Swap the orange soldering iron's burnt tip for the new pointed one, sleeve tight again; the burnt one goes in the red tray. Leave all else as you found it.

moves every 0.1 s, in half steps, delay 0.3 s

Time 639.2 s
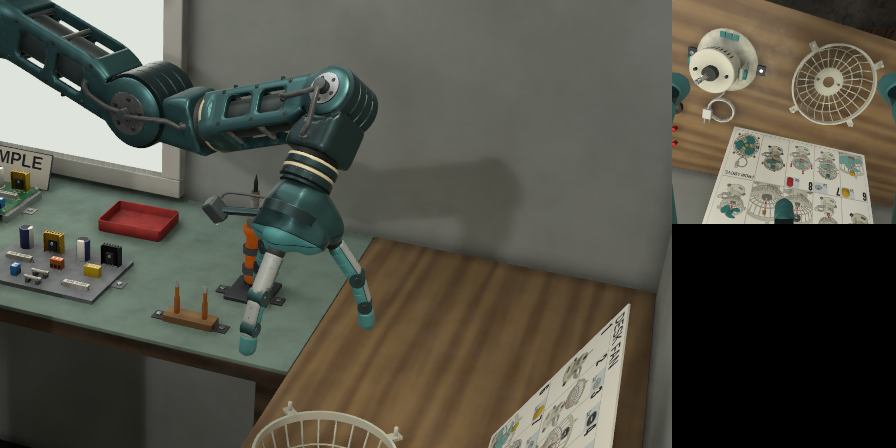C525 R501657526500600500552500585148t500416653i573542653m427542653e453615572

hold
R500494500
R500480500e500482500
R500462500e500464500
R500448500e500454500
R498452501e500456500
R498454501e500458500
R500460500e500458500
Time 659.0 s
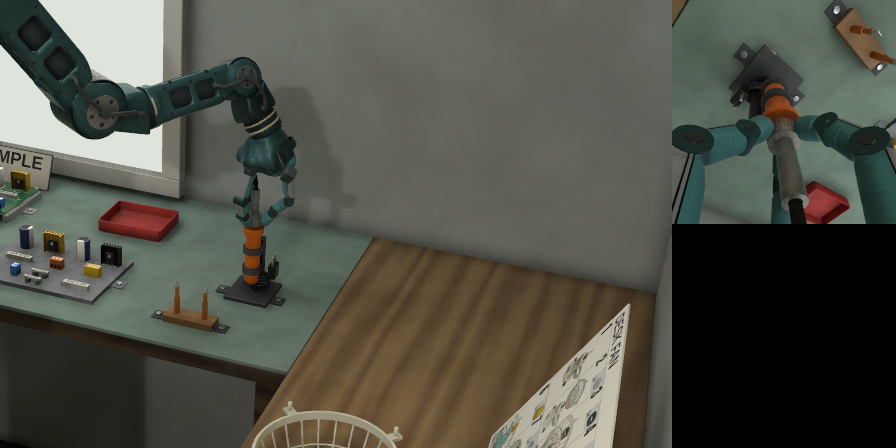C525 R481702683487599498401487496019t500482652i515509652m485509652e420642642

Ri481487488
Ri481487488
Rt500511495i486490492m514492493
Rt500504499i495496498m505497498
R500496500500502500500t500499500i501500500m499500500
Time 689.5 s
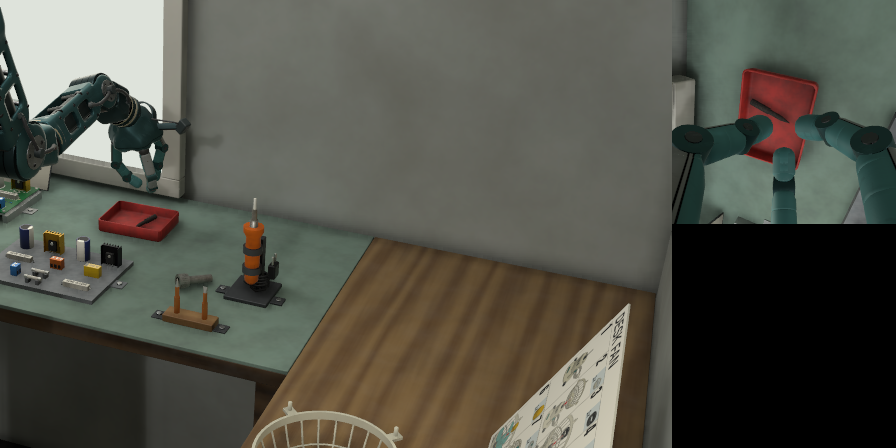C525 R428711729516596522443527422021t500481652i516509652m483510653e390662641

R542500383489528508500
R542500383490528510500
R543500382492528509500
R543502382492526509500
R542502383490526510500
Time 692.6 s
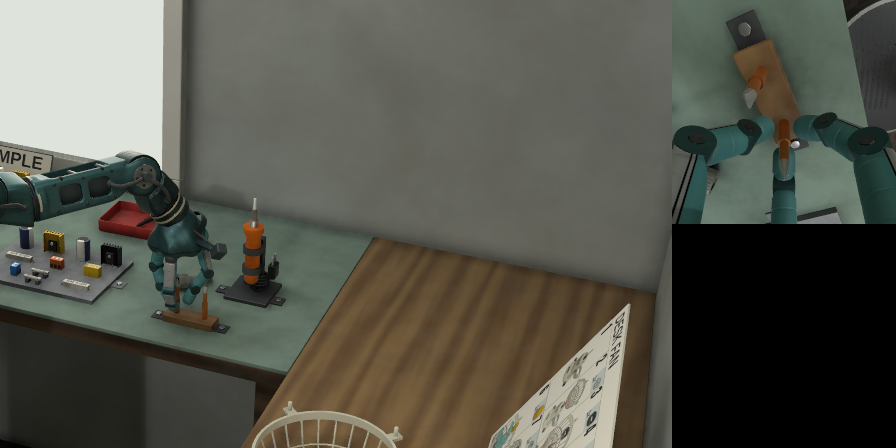C525 R451731659500600500408500462019t500482653i515509653m485509652e383668612

Rt500505500i495497500m504498500
Rt500505500i495497500m505497500
Rt500505500i495497500m505497500
Rt500500499i499499500m505497500
Rt500504497i494496496m505497496
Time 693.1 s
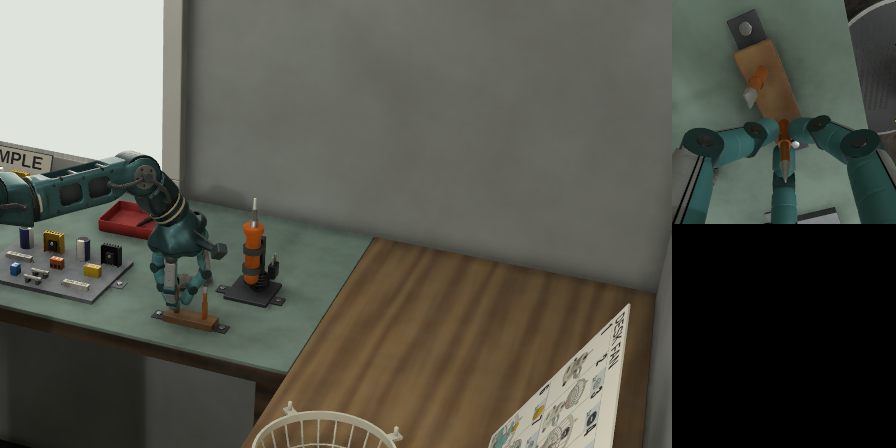C525 R451731659500600500408500461010t500487653i511506653m487507653e383668612

Rt500509495i488493492m511494492
Rt500511495i486492491m512493492
Ri488493492m511493493
R500482500
R500456500i488493493
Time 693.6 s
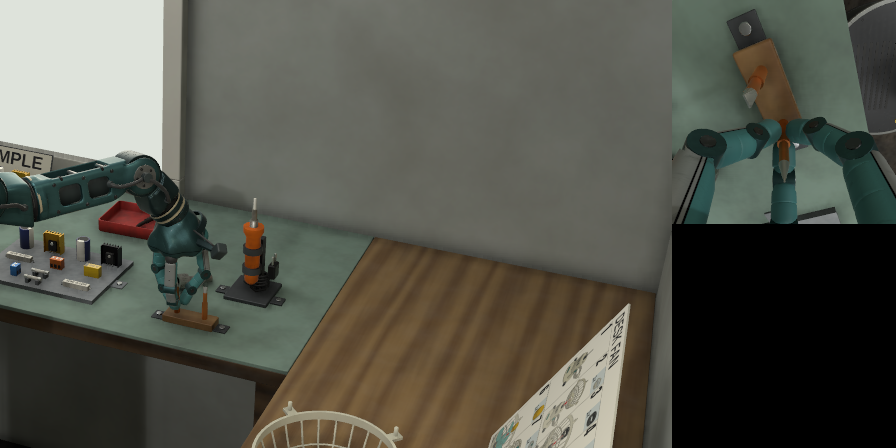C525 R451731659500600500408500461005t500489652i509505653m490506653e383668612

R500422500
R500396500
R501380502i487492492m512493493
R502376503t500511494i486491491m514492491
R512376509t500512494i484490490m515491491
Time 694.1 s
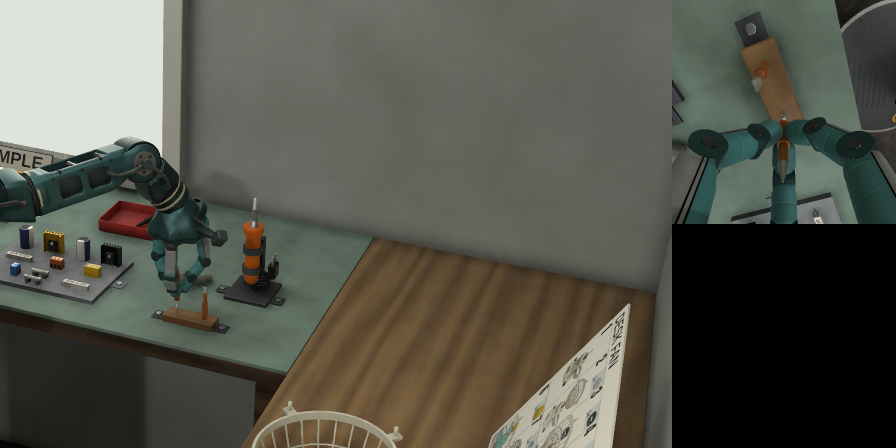C525 R452723659500600500408500461005t500490652i509505653m490506652e383668611

R522380519t500513493i483490489m516491490
R541394534498498501500
R561414551i484490489
R581446567498496501500
R591474577500496500500
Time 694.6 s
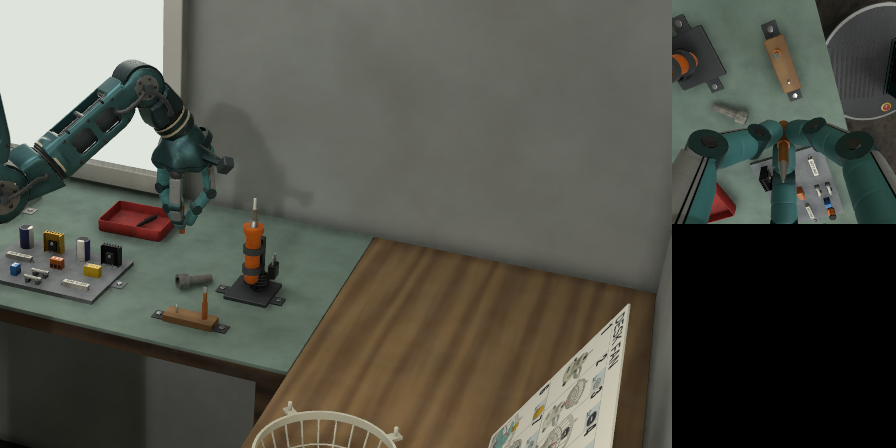C525 R454692661501600500408501461004t500490652i508505652m490506652e392667618

R587498575500494500500
R577512565
R553526543502498499500
R527536522
R508532507
